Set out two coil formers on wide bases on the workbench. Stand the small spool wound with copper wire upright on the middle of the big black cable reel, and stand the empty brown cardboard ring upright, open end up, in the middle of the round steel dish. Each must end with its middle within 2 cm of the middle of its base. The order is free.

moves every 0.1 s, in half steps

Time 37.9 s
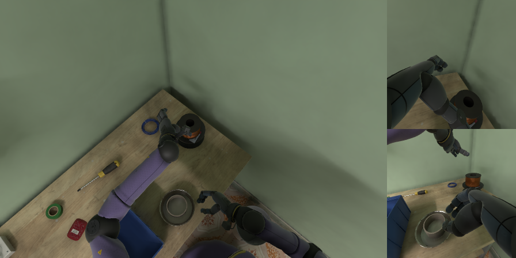C563 R513720281431571485479500598018t517523606i526557606m507557606e609727238 L489699357548572551572500431083t517530590i526387592m507387592e439676258

hold
hold
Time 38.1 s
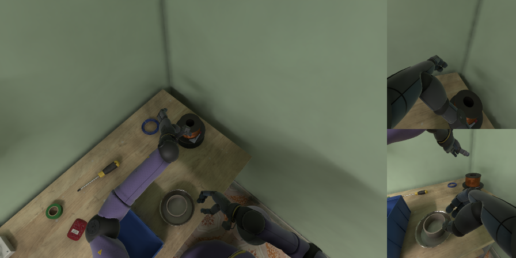C563 R513720281431571485479500598018t517523606i526557606m507557606e609727238 L489699357548572551572500431083t517530590i526387592m507387592e439676258

done
